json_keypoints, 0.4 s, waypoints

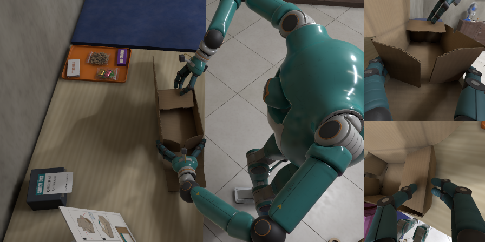R 460 -181 93, 51 35 -78, 26 -93 -25, 28, tips 0 -23 146, 12 22 147, -12 22 147. L 471 35 33, 8 -97 -25, -100 -8 0, 126, tips 0 90 137, 12 -83 142, -12 -82 142. Base. Camera 552 753 1171, -7 -58 -81, -100 5 4
{"right": {"points": [398.4, -223.3, 186.6, 453.5, -158.5, 98.6, 466.1, -203.5, 86.6], "thumb": [0.0, -23.4, 146.1], "index": [11.5, 21.8, 146.7], "middle": [-11.5, 22.1, 146.9]}, "left": {"points": [461.0, 151.4, 62.3, 397.8, 29.4, 32.8, 543.4, 41.5, 32.7], "thumb": [0.0, 90.2, 137.4], "index": [11.5, -83.5, 142.2], "middle": [-11.5, -81.9, 141.9]}, "base": [0.0, 0.0, 0.000]}

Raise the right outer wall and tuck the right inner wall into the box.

{"right": {"points": [394.1, -183.1, 163.3, 463.3, -153.1, 66.9, 467.5, -201.7, 67.1], "thumb": [0.0, -23.3, 146.3], "index": [11.5, 22.5, 147.2], "middle": [-11.5, 21.6, 147.2]}, "left": {"points": [461.1, 150.8, 61.4, 397.8, 28.9, 31.8, 543.4, 41.0, 31.7], "thumb": [0.0, 87.0, 138.7], "index": [11.5, -78.6, 144.7], "middle": [-11.5, -82.4, 142.8]}}
